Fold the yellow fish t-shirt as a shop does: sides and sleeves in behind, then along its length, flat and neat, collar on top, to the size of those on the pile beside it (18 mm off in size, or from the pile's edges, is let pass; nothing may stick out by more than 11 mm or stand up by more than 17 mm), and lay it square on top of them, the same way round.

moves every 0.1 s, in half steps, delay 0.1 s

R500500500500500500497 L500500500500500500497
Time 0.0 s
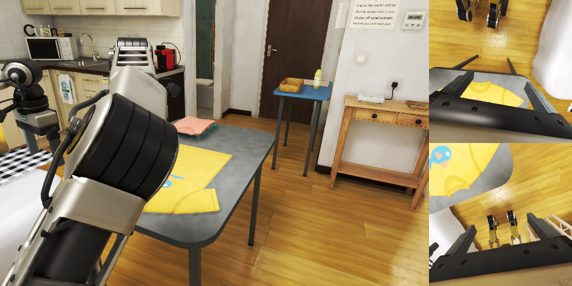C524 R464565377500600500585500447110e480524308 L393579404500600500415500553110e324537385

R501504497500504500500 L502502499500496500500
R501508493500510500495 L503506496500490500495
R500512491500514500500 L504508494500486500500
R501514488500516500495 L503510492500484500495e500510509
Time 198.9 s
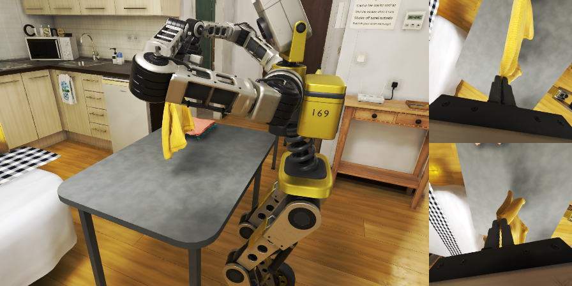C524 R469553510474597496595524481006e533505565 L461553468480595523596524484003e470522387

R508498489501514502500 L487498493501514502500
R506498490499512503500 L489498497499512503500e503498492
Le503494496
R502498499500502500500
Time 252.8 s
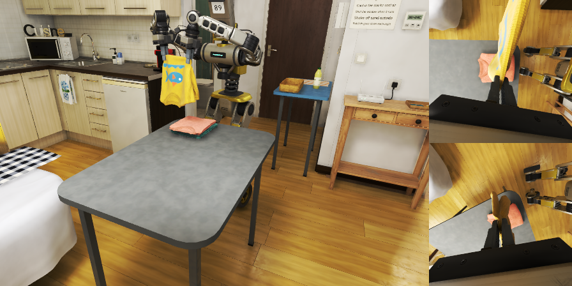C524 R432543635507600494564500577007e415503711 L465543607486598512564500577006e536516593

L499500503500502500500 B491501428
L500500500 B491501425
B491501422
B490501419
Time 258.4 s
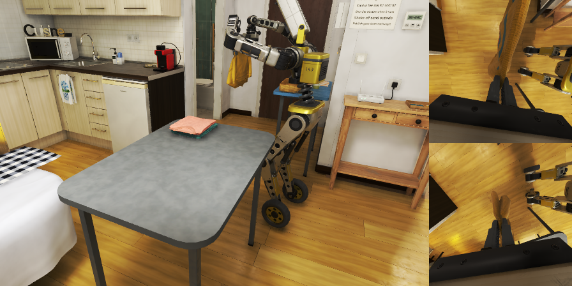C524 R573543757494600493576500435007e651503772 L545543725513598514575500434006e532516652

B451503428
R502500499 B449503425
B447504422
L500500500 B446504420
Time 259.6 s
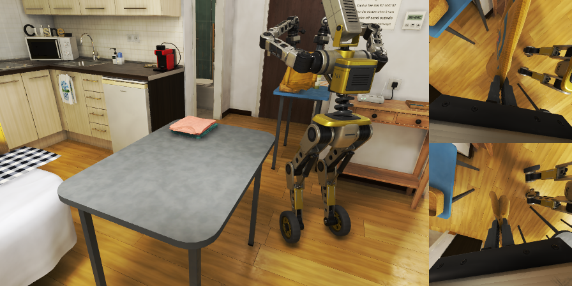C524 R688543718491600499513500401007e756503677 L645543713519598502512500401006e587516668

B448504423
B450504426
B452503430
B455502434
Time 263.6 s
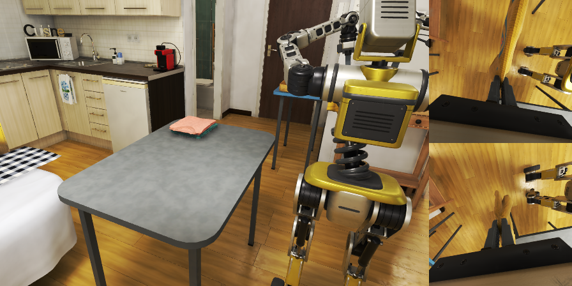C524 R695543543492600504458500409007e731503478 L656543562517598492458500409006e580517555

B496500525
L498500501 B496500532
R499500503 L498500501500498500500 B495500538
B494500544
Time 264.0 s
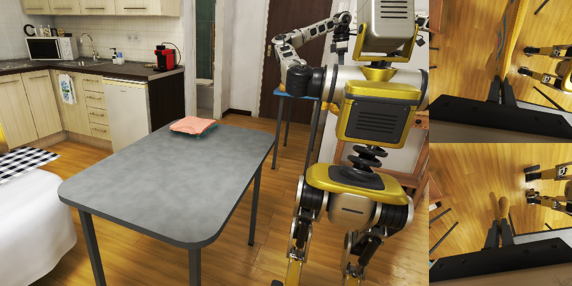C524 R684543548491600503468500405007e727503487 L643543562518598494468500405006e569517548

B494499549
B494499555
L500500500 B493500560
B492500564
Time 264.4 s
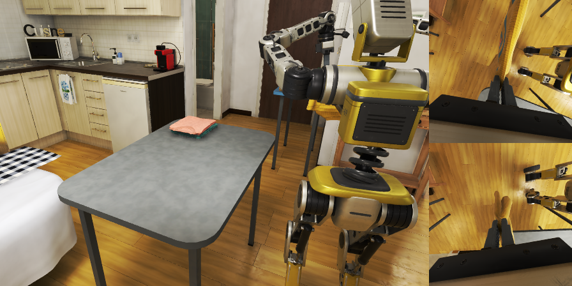C524 R669543554491600502481500402007e718503501 L627543562518598496482500402006e553517535

B491500568
B491499572
R500500500 L500500500 B491499576
B491499579
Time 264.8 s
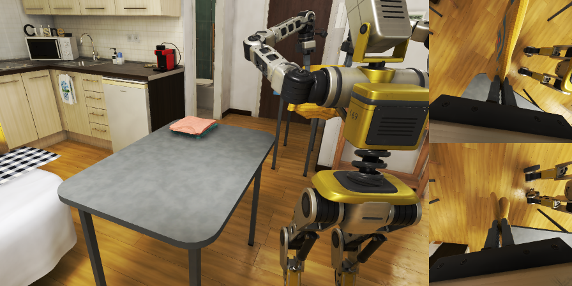C524 R645543557491600500502500400007e704503516 L602543556519598500503500400006e535517514

R497500499500498500500 B491499581
B490499582
B490499583
L499500498 B490500584
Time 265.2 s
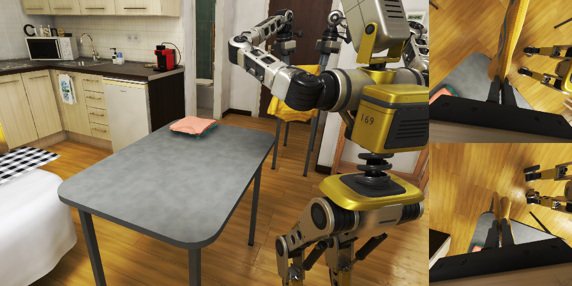C524 R616543555492600497527500404007e683503530 L575543544518598505527500404006e520517486

B490500585
B490499584
B490499583
R503498501 B490499581
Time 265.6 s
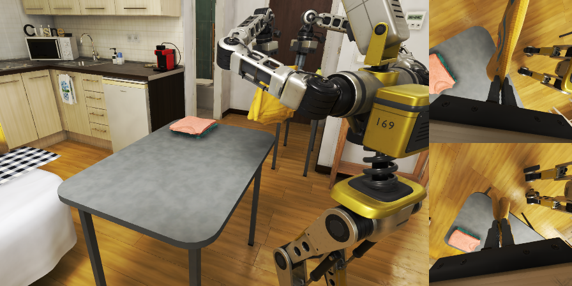C524 R588543545493600495551500414007e659503538 L551543524517598509551500414006e513517454

B491499579
B491499577
B491500574
B491500570
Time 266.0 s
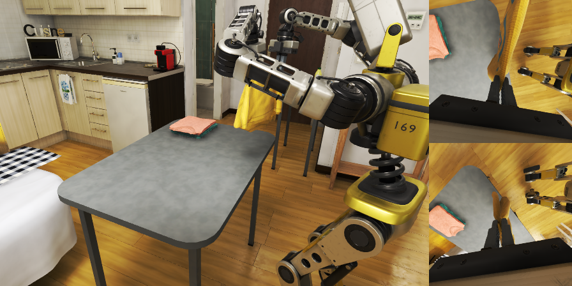C524 R563543528494600494572500431007e636503540 L533543497513598513572500430006e513517424

B492500565
L501498502 B493499561
B494499556
R501500502 L501500502 B494500551
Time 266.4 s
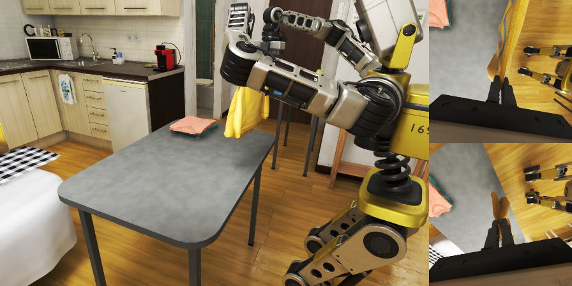C524 R549543514495600493583500444007e618503538 L525543479511598516582500443006e519517401

B494500545
B495500540
R503500501 B496500534
B497500527
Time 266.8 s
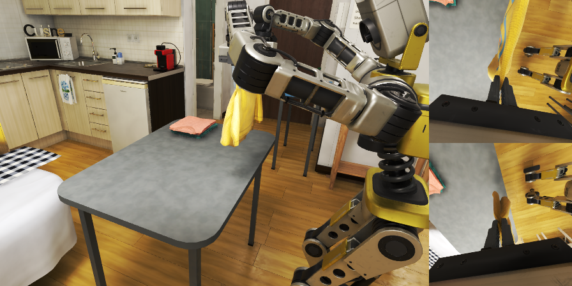C524 R541543502496600492589500455007e606503535 L521543463509598517589500455006e525517387

R501500502 B498500520
L501500502 B499500513
B499500507
hold
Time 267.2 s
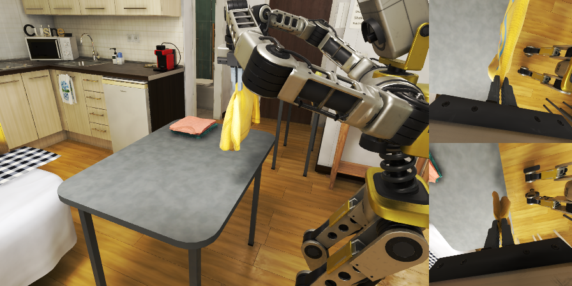C524 R538543496496600492592500460007e602503534 L520543457508598517592500460006e528517382

hold
hold
hold
hold
hold
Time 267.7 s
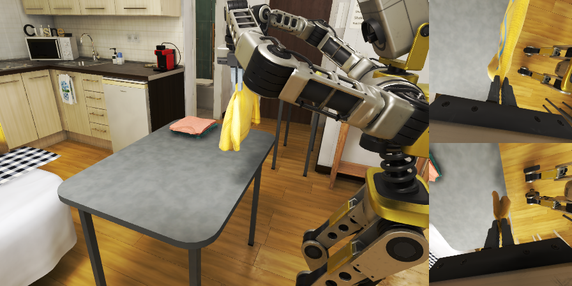C524 R538543496496600492592500460007e603503534 L520543457508598517592500460006e528517382

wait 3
B504500500
B514500500
B526500500
B538500500
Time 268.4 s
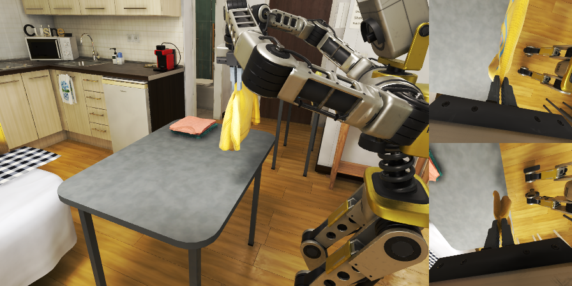C524 R535543498496600492592500460007e597503536 L517543458507598517592500460006e523517384

B548500500
B555500500
B560500500
B563500500
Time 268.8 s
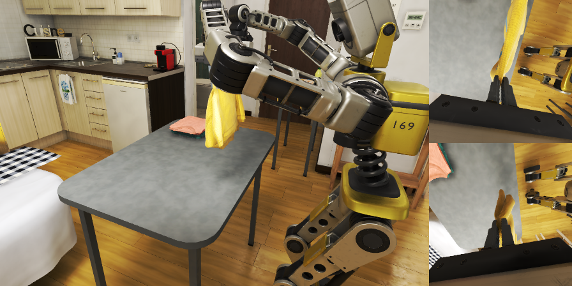C524 R512543508496600492592500460007e576503545 L494543468508598517592500460006e501517393

B564500501
B562500501
B557500500
B550500500
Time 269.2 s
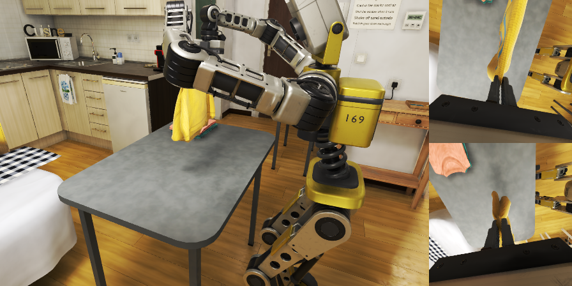C524 R489543517497600492592500460007e551503556 L471543478508598517592500460006e477517404

B541500500
B530500500
B518500500
hold
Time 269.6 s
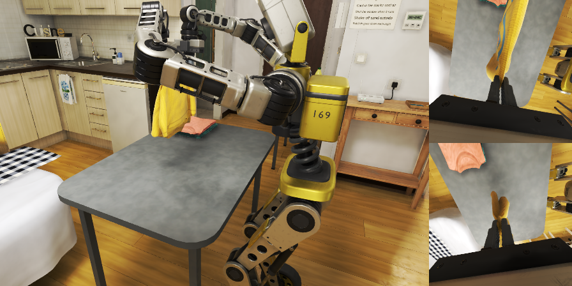C524 R474543524497600492592500460007e538503561 L456543485508598517592499460006e464517410

hold
hold
hold
hold
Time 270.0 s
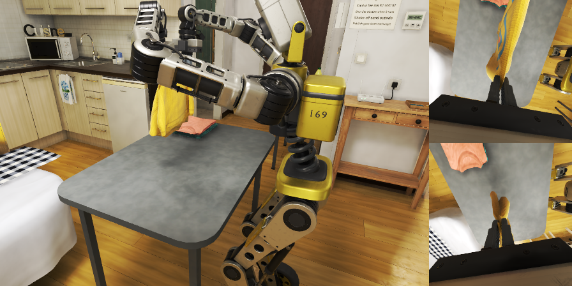C524 R474543524496600492592500460007e538503561 L456543484508598517592500460006e464517409

hold
hold
hold
hold
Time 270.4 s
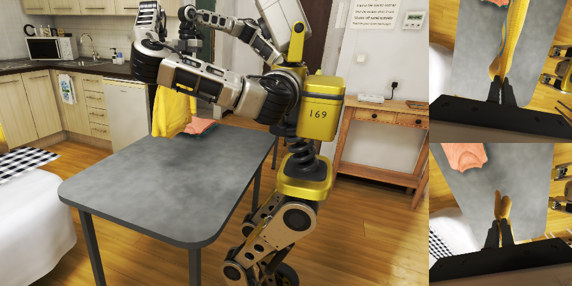C524 R474543524496600492592500460007e538503561 L456543484508598517592500460006e464517409

hold
hold
hold
hold
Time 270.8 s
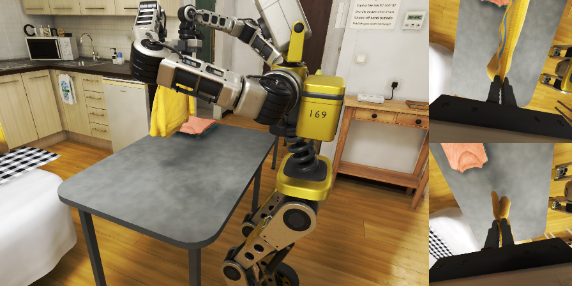C524 R474543524496600492592500460007e538503561 L456543485508598517592500460006e464517409

hold
hold
hold
hold
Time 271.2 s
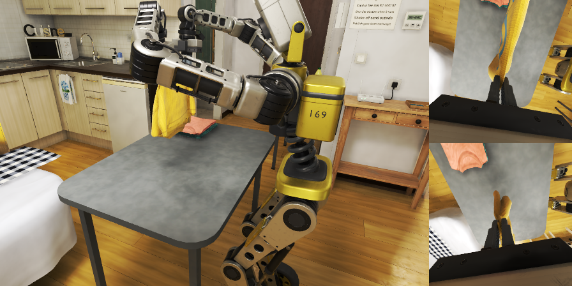C524 R474543524497600492592500460007e538503561 L456543485508598517592500460006e464517409

hold
hold
hold
hold
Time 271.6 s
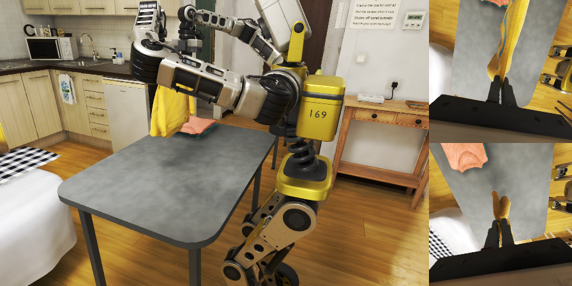C524 R474543524497600492592500460007e538503561 L456543485508598517592500460006e464517409

hold
hold
hold
hold
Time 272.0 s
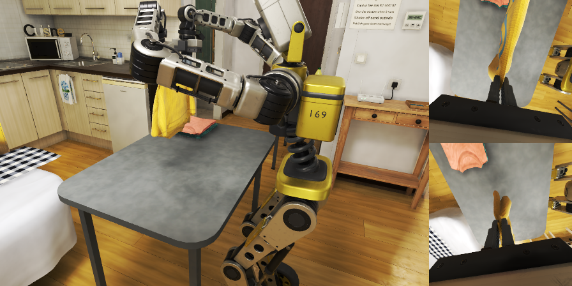C524 R474543524497600492592500460007e538503561 L456543485508598517592500460006e464517409

hold
hold
R498500510500492500500 L511500508500492500500
R497500521501486497500 L521498514502486499500
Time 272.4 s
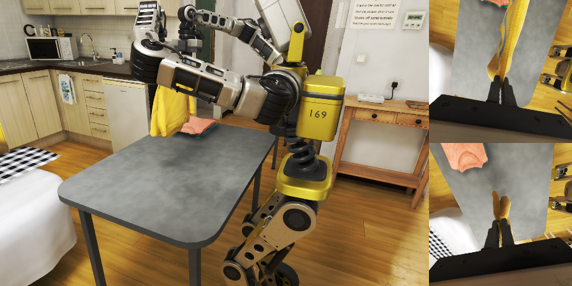C524 R474543524497600492592500461007e538503561 L456543485508598517592500461006e464516410

R498500528501482497500 L527498518501482497500
R498500528501478497500 L527500518501480497500
R496500527499478498500 L528502519501478497500
R495502530501478497500 L527500522501476497500
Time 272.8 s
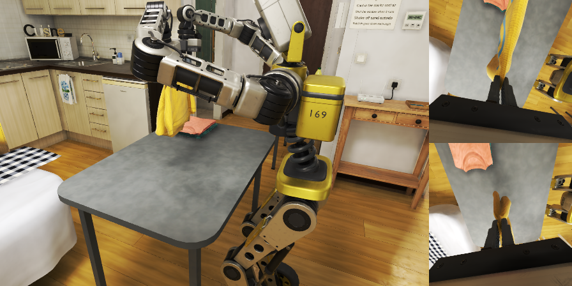C524 R473543530500600492597498475007e538505562 L462543488506598519597499474006e464515411

R495502530502476499500 L530500523501476497500
R495502530502474499500 L531502525501476497500
R494502528501474497500 L532502527501476497500
R494502528503474496500 L532504527501474497500
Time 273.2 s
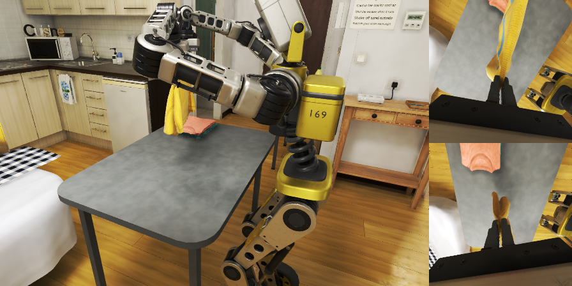C524 R472543536502600493600497492007e537507563 L469543494505598520600497492006e465513415

R494504528503474496500 L532504528504474498500
R496504527503474496500 L533502530504474498500
R494504528504472498500 L534502532503474496500
R494502528504472498500 L535504534503472496500
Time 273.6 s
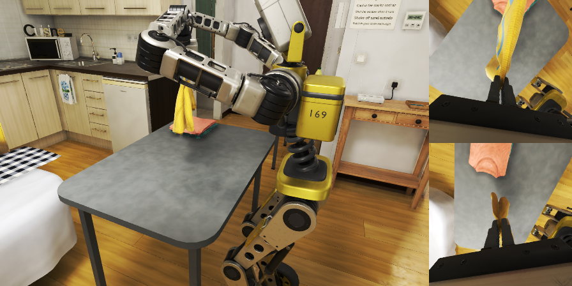C524 R471544542506600495599494512007e535508562 L476544500502597523599495511006e466511420

R494504528503472496500 L534504536503472496500
R495506525503472496500 L534504536503472496500
R494506523504470498500e496492493 L535504538504472498500
R494504523504470498500e500486491 L536504540504472498500
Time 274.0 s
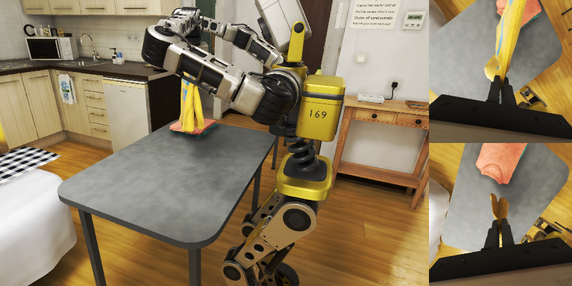C524 R469545548509600499594492533007e533508561 L483545508500597525594492532006e469509427

R497504524505470497500e498492492 L535506543505470497500
R496506527505468497500 L533506548507468496500
R496506527505468497500 L535506552507468496500
R496506527507468496500 L537508555507468496500
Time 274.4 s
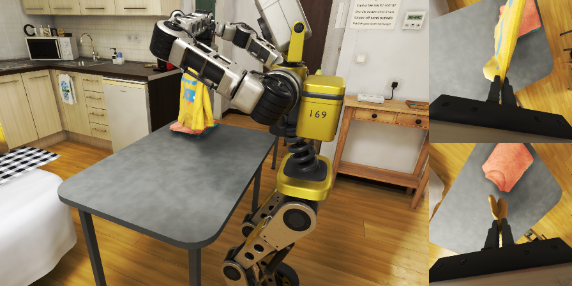C524 R468546554511599504584489553007e532508560 L491546518496596528585489552006e474506436

R498508526507466496500 L536508558507468496500
R498510526507466496500 L534508557507468496500
R498512523508468498500 L530510554508468498500
R498514519508470498500 L526512552506470499500
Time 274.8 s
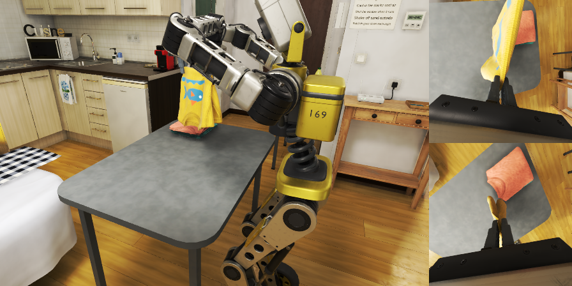C524 R468548559511599512568483572007e532509560 L499548530491595531569484570006e481505447

R498514514506472499500 L524514546506474499500
R497516508504474500500 L520516539507476501500
R496516502503478501500 L515516529505478502500
R495520496504482503500 L509520518503482501500
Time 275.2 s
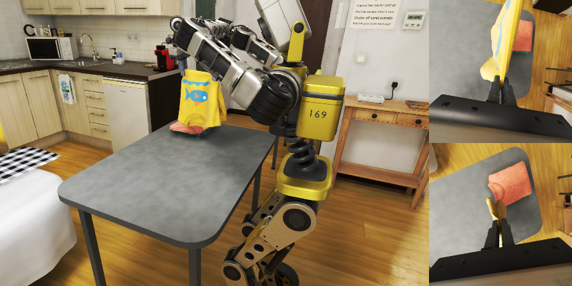C524 R467552562509598519552480583007e533510562 L504552540485593533554480582006e488505455

R495530489502486504500 L504530507503486501500
R493540486501488502500 L500540500502488504500
R491546482501492502500 L496548493501492502500
R491548478499496503500 L494548483498496501500
